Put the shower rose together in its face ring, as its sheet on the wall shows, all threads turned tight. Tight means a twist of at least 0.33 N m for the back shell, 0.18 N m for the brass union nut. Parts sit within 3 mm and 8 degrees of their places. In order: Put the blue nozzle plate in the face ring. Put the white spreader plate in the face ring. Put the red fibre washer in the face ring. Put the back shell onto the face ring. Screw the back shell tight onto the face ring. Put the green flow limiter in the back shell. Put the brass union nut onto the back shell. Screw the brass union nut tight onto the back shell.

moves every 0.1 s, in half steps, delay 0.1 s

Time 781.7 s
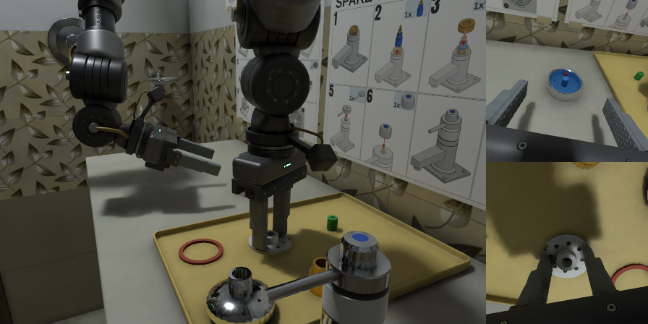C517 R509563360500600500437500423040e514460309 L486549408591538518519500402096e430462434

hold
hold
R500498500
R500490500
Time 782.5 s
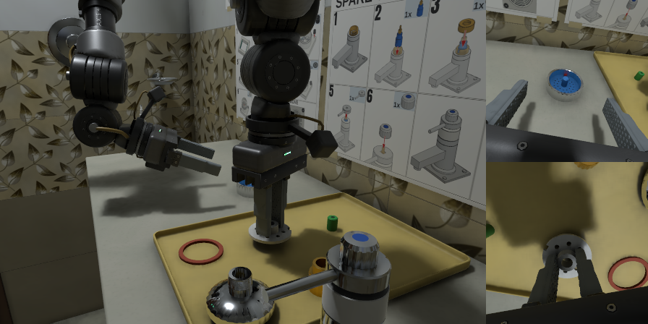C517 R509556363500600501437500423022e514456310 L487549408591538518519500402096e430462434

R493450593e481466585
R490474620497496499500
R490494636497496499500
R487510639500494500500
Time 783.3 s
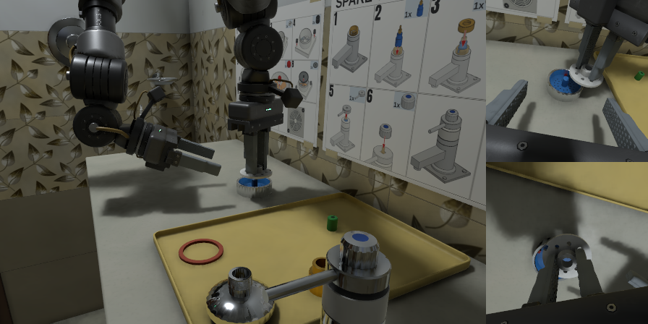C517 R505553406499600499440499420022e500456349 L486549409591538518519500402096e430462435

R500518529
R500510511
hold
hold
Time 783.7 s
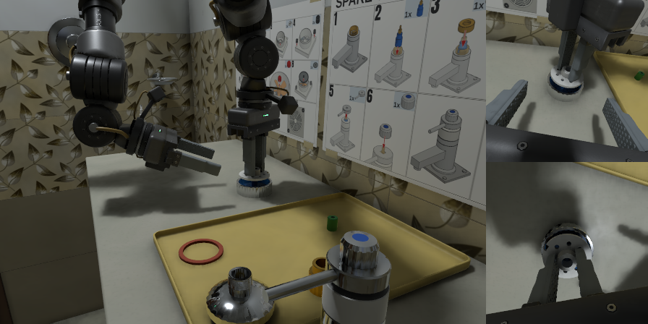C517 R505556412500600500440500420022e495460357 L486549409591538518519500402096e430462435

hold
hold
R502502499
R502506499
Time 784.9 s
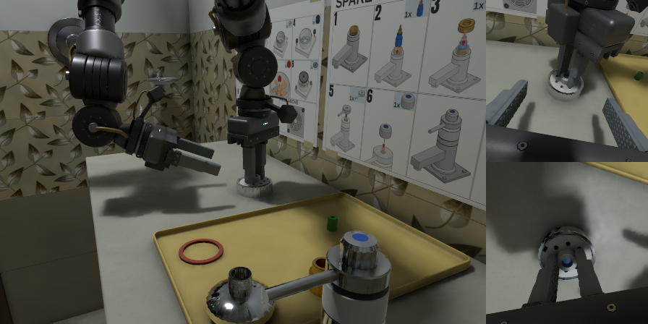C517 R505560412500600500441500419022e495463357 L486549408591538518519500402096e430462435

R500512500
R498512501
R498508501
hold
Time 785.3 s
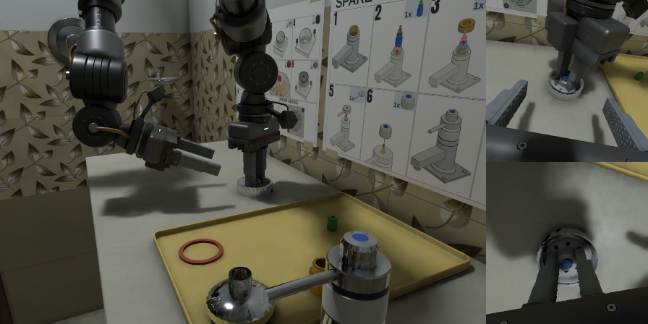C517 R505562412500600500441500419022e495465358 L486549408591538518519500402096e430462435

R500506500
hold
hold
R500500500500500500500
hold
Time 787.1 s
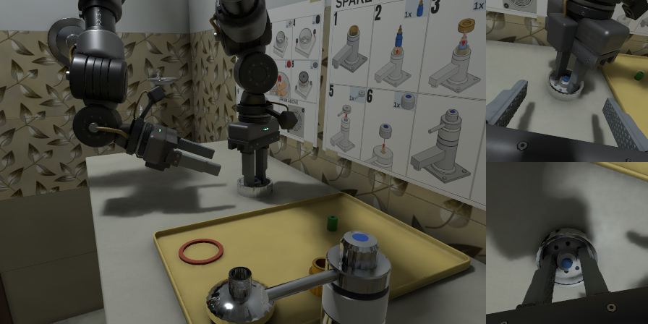C517 R505562412500600500441500419030e495465358 L486549409591538518519500402096e430462435

R492442482500496500500
R485422461500488500500
R474432422500470500500
R462458390498454501500
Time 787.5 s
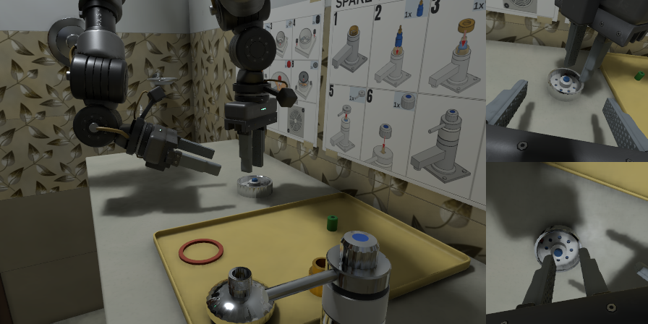C517 R503551407501600500446500416030e498457353 L486549409591538518519500402096e430462435

R456482371498444501500e546460397
R455494369499442503500e540472397
R453500368499442503500e533478400
R452502372499444503500
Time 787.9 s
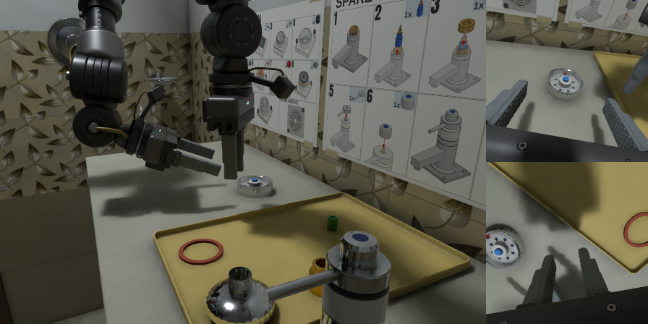C517 R495547381501600500481500402030e507449332 L486549408591538518519500402096e430462435

R454506376498448501500
R462510390498460501500
R474518422498476501500
R484522454499490503500
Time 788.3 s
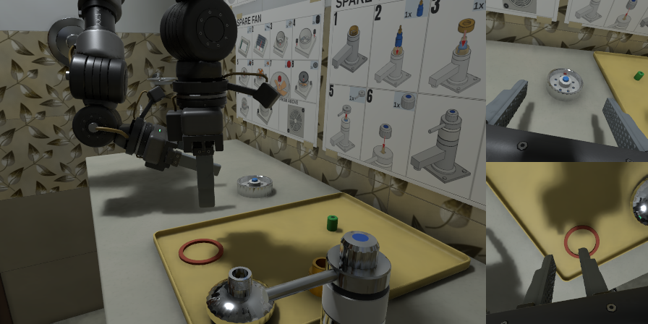C517 R486549357501600500514500401030e512448312 L486549408591538518519500402096e430462435

R492516482
hold
hold
hold
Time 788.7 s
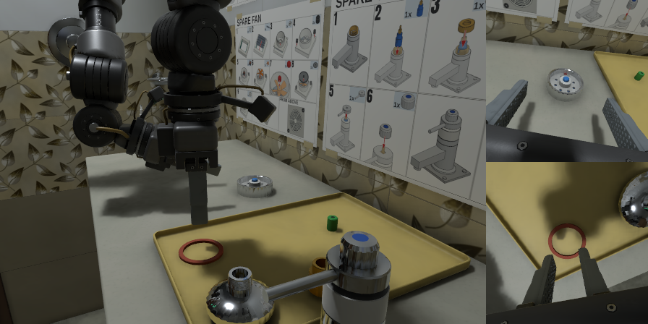C517 R485551354500600500515500401030e513450310 L486549409591538518519500402096e430462435

R500514500500500500488
R500530500
R500552500e502536514
R500564500
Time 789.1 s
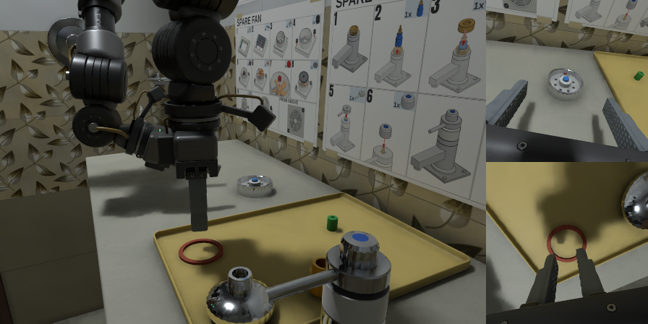C517 R485555354500600500515500401019e513453311 L486549408591538518519500402096e430462435

R500554500
R500534500501500497500
R500514500
hold
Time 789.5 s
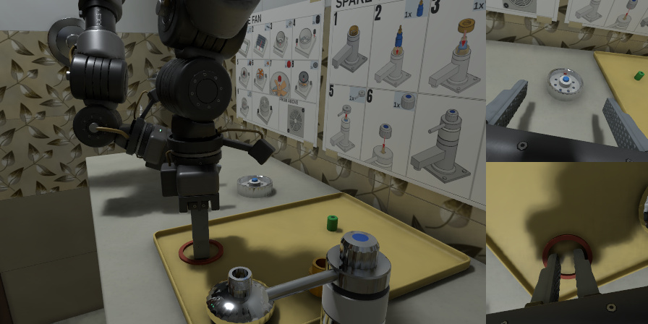C517 R485565354501600500515500401018e514461313 L486549408591538518519500402096e430462435

hold
R500500500500500500511
hold
hold
hold
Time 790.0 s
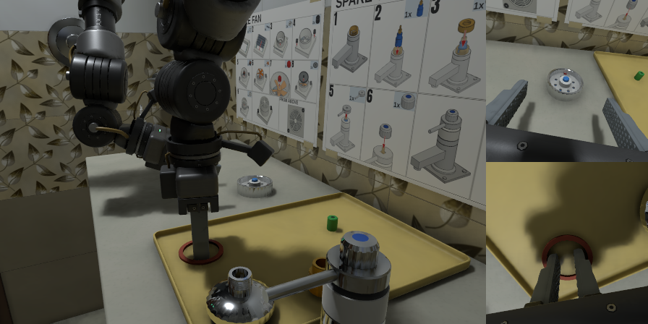C517 R485565354501600500515500401026e514461313 L486549408591538518519500402096e430462435

R500498500
R500490500
R500478500
R503454507500496500500
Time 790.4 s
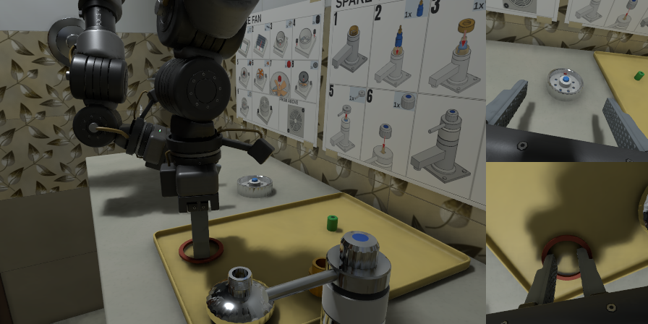C517 R485563354501600500515500401027e514460313 L486549409591538518519500402096e430462435

R510434522500488500500
R524424549500476500500
R539432573498464501500e487444534
R555454600499452503500e479456562
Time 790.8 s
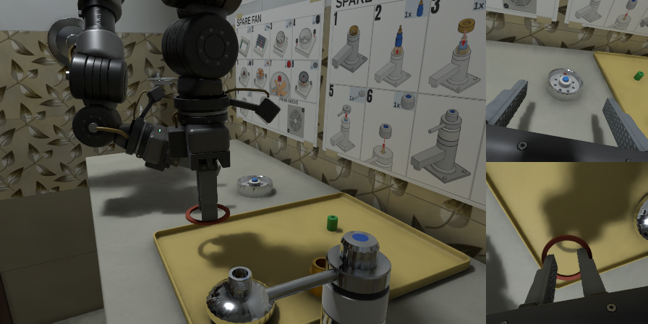C517 R488551361501600500527500404027e513451314 L486549408591538518519500402096e430462435

R563478619499446503500
R565494629500442500500
R560504631502440499500
R544518629502444499500
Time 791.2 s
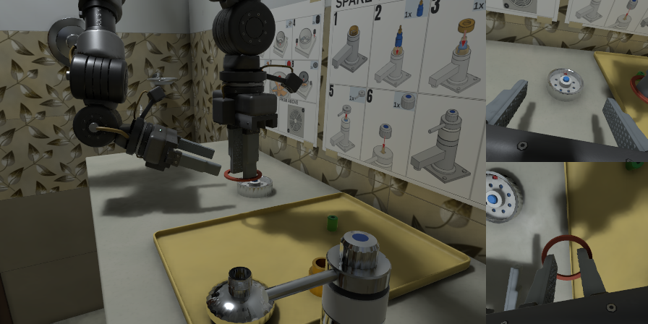C517 R503546388499600499565500424027e506446334 L486549409591538518519500402096e430462435

R528530623502452499500
R510540603502464499500
R498546580501476497500
R495540548501488497500
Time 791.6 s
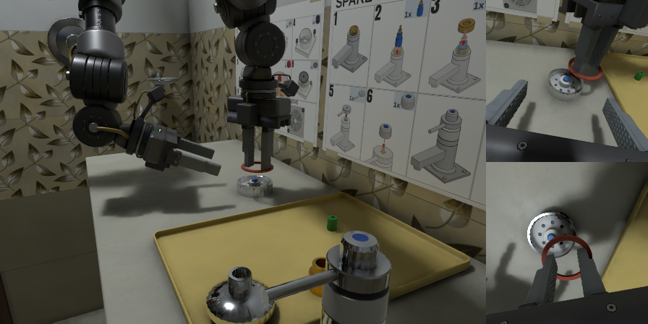C517 R506553409499600500583501444027e496454355 L486549409591538518519500402096e430462435

R496530521
hold
R498506501
R500502500500500500500
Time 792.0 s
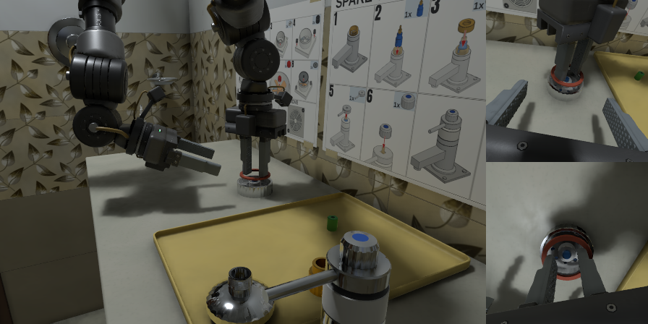C517 R506557412500600500584500445027e494457358 L486549408591538518519500402096e430462435

hold
hold
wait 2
R500502500
R500506500
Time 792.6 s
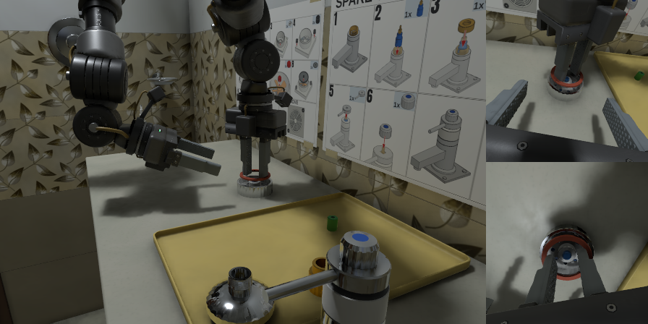C517 R505557412500600500584500446027e494458358 L486549408591538518519500402096e430462435

R499512498
R499512498
R500512500
R500512500
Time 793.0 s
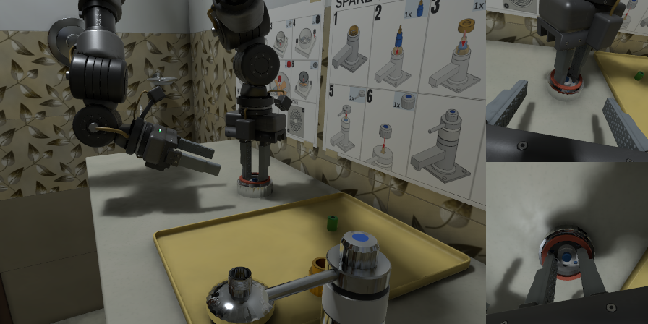C517 R505559412500600500584500446027e494459358 L486549409591538518519500402096e430462435

R500512500
R499512498
R500512500
R500512500
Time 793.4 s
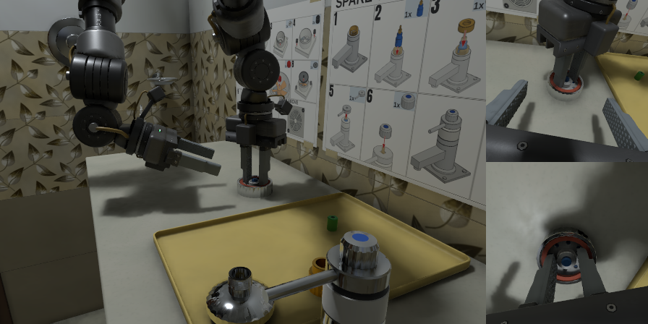C517 R505562412500600500584500446027e494461359 L486549409591538518519500402096e430462435

hold
R498504501
hold
hold
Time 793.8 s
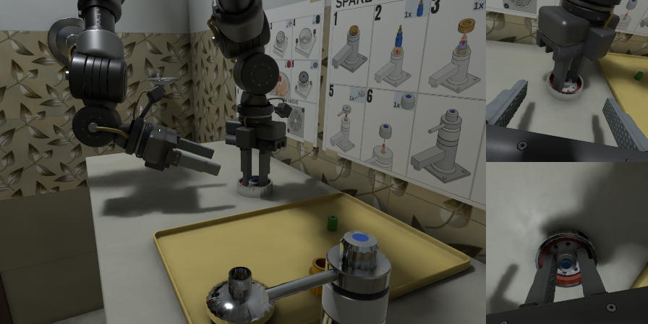C517 R505563412500600500584500445027e493462359 L486549408591538518519500402096e430462435

hold
R500500500500500500500
hold
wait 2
R500502500500500500505
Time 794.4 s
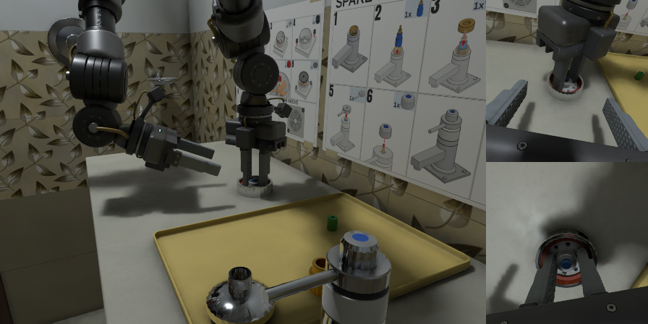C517 R506563412500600500584500445027e493462359 L486549408591538518519500402096e430462435

R498504501
hold
R500500500
hold
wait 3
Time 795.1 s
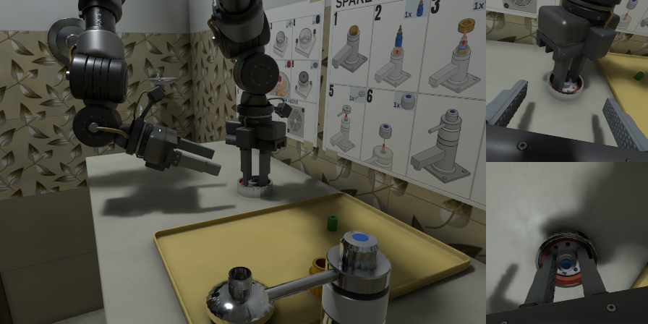C517 R506563412500600500584500445028e493462359 L486549409591538518519500402096e430462435

hold
R500500500500500500507
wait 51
R500500500500500500496
hold
hold
hold
hold
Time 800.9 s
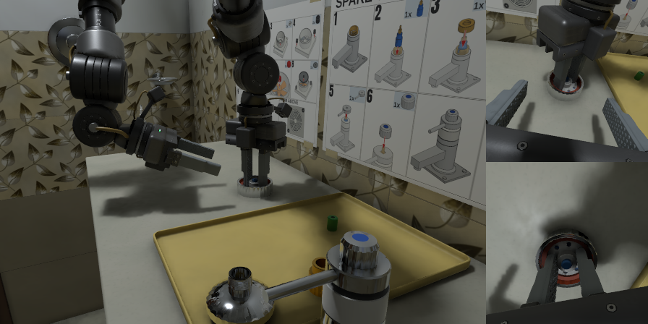C517 R506563412500600500584500445024e493462359 L486549409591538518519500402096e430462435

hold
R500496500
R500486500
R498466496
R498436486500498500500
R497416464500492500500
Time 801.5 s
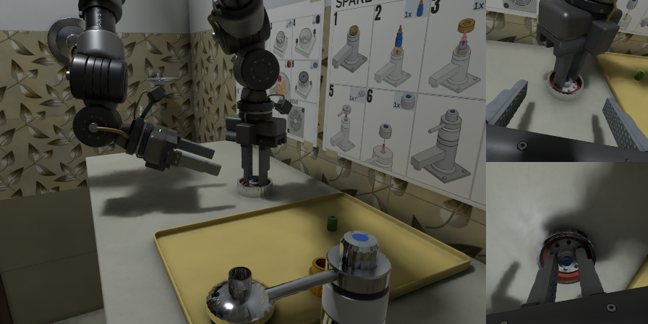C517 R505558411500600500584500446024e495457357 L486549409591538518519500402096e430462435

R495424428501480502500
R492448392501466502500
R491474371501456502500
R490492362498450501500e548476381
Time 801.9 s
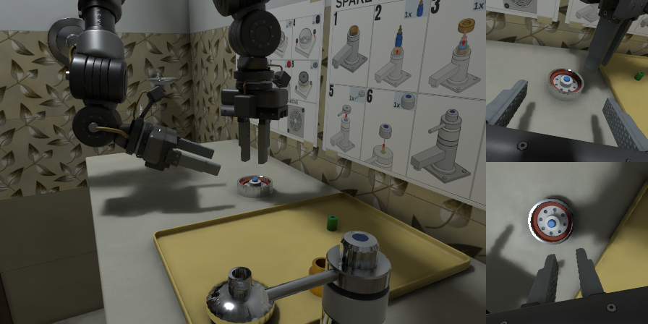C517 R504545396500600501592500460024e504444338 L486549409591538518519500402096e430462435

R490500362498450501500e542492381
R490502364498448501500
R490500364500448500500e529508372
R489500365498450501500
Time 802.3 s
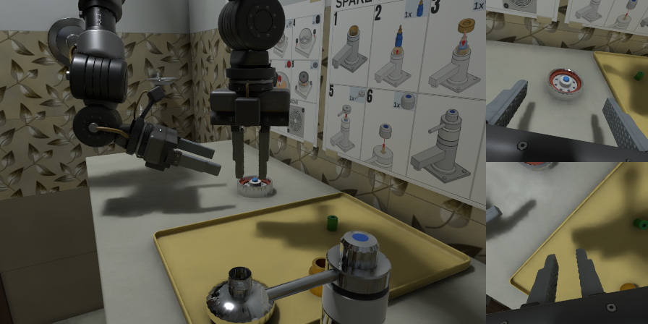C517 R503545371500600500600500490024e510442320 L486549409591538518519500402096e430462435

R490502362499450503500e513522361
R490502369499452503500e503524363
R491506375500462500500
R493510394500474500500
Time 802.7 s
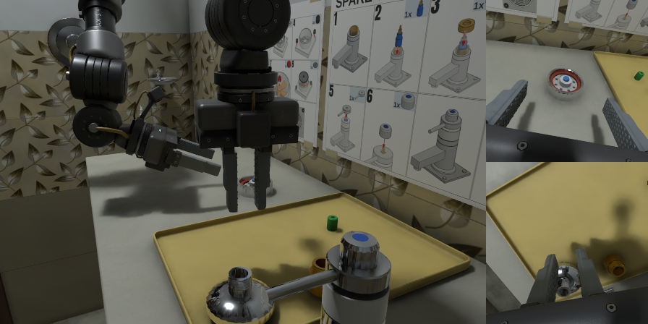C517 R500545344499600501597500525024e512446292 L486549408591538518519500402096e430462435

R495518424498486501500
R497520458
R497514484
R499506498
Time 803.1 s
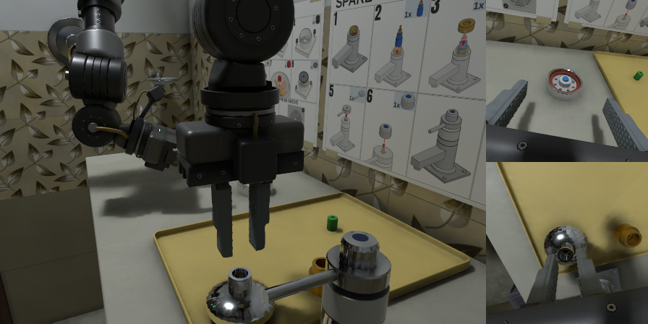C517 R499548328499600501593500537024e510450275 L486549408591538518519500402096e430462435

hold
hold
R498508495499500498518
R499518492e502520490
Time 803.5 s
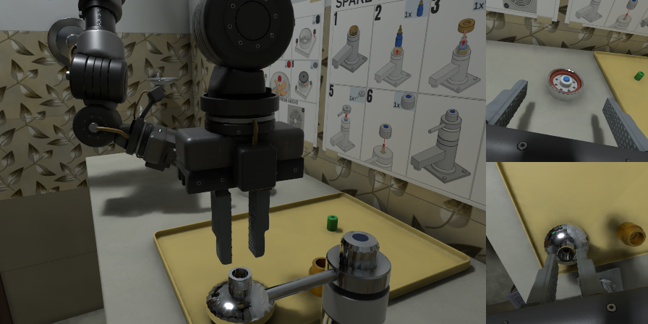C517 R499549327499600500593500537024e510451275 L486549408591538518519500402096e430462435

R499530494e503536492
R501536497
R499532498
R498522501
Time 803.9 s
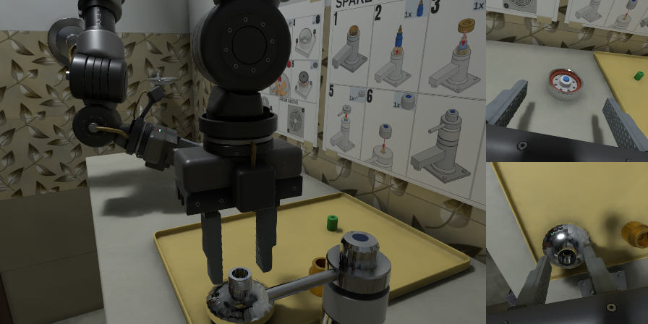C517 R499555326500600500593500537042e511457275 L486549408591538518519500402096e430462435

R498510501
hold
hold
R500498500502500499476
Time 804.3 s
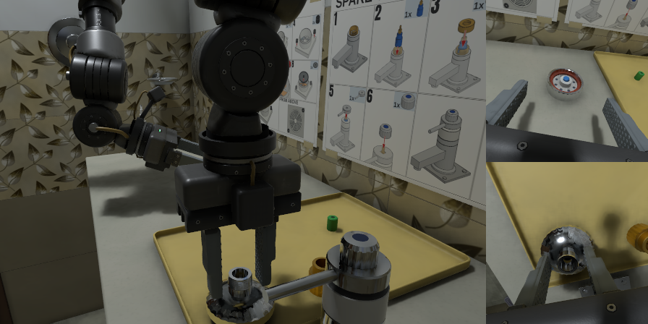C517 R499557326500600500593500537042e511458275 L486549409591538518519500402096e430462435

hold
hold
R500500500
L500500500
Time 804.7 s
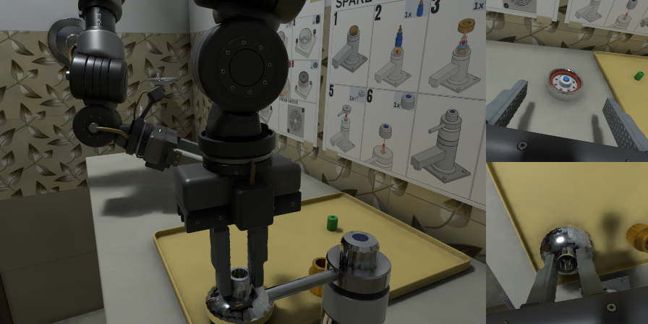C517 R499557326500600501593499537024e511458274 L486549408591538518519500402096e430462435

R500494500 L505506502
R501482502500500500490 L514512502e505502491
R502460510 L528522505e504508489
R502442525500498500500 L538532507e497526508
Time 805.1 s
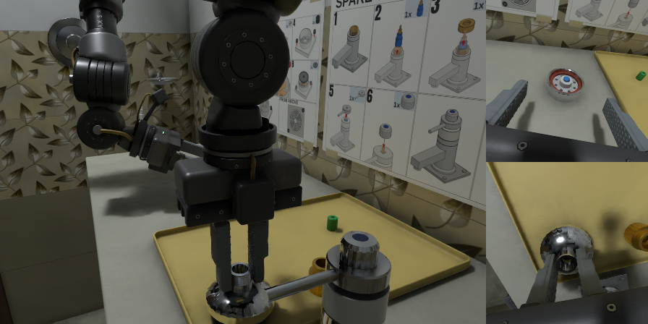C517 R499553326500600501593500537024e511456274 L489551409591538518520500402096e431463433

R506434554498494501500 L548540509e490548531
R509440581498488501500 L551542512e485560535
R513462610499476498500 L548540514e488556518
R516482626499462498500 L539534509e493544505
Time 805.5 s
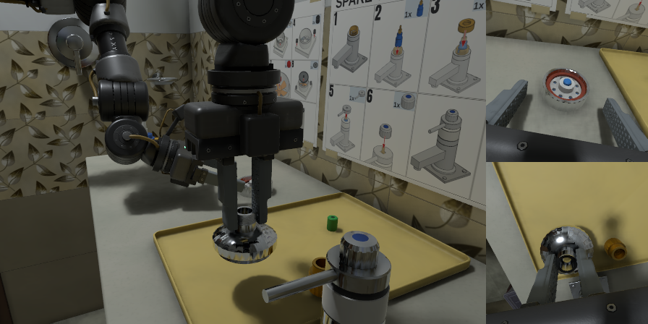C517 R501542341500600500589500545024e512448287 L499559411591538518520500402096e429474438

R517494632500452500500 L528522505e498530496
R517498632500448500500 L519516503e497520499
R516498635502444499500 L512510501e496516502
R516500635502444499500 L507508501e495516504
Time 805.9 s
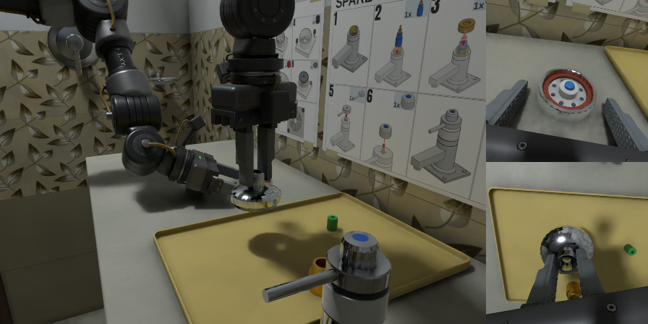C517 R504541365500600499571500570024e512446308 L504563412591538518519500402096e428478438

R515500633502444499500
R512504632502446499500
R507512630502452499500
R500520620500460500500
